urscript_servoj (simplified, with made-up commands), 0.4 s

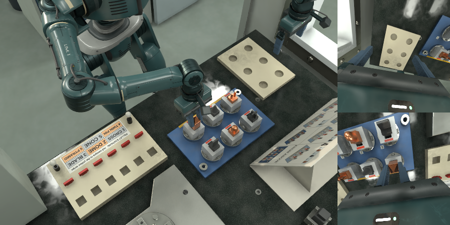R joints 88 29 -93 92 -102 83 -108, 517 -109 106, 17 -3 -99, -13 -99 1, 25. L joints 99 43 -96 71 96 -92 24, 562 302 184, 0 0 -100, -8 -100 0, 110. Torso joints 419. Base. Camera 887 -568 1085, -39 36 -85, 71 71 -2
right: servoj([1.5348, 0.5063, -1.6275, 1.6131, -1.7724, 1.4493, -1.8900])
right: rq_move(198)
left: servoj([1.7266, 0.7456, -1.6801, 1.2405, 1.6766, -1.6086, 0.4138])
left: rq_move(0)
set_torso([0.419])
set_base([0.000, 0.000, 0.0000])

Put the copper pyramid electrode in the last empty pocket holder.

right: servoj([1.4972, 0.5039, -1.6480, 1.6049, -1.8075, 1.4108, -1.8852])
right: rq_move(255)
left: servoj([1.7268, 0.7467, -1.6801, 1.2420, 1.6765, -1.6084, 0.4143])
